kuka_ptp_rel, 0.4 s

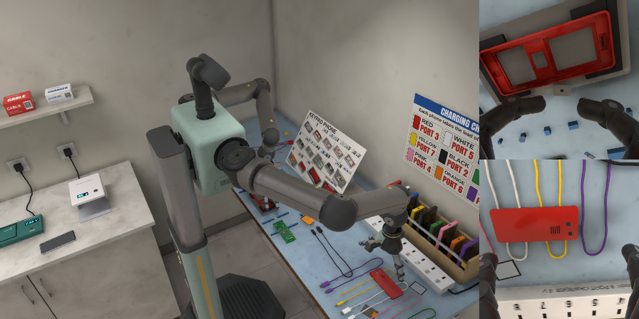R joints 104 74 -125 92 -68 4 17, 455 -523 927, 0 1 -100, 0 100 1, 126, tips 0 -76 145, 23 103 129, 0 74 147, -23 103 129. L joints 86 15 -115 127 -71 -18 88, 304 51 887, 0 -1 -100, 37 93 -1, 29, tips 0 26 129, 23 -102 129, 0 -20 131, -23 -102 129. Torso joints 813. Base. Camera -286 -1140 2066, 29 75 -59, 90 -43 -10

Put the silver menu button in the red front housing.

R: PTP_REL {A1 0.08, A2 0.03, A3 0.02, A4 0.04, A5 -0.10, A6 0.00, A7 0.00}
L: PTP_REL {A1 -0.89, A2 0.84, A3 0.57, A4 0.51, A5 -0.83, A6 -1.20, A7 17.50}
L: GRIP(21.9)
L: SET_thumb({thumb_x 0.0, thumb_y -1.7, thumb_z -0.8})
L: SET_index({index_x 0.0, index_y 0.6, index_z 0.0})
L: SET_middle({middle_x 0.0, middle_y 3.1, middle_z -1.5})
L: SET_ring({ring_x 0.0, ring_y 0.4, ring_z 1.0})
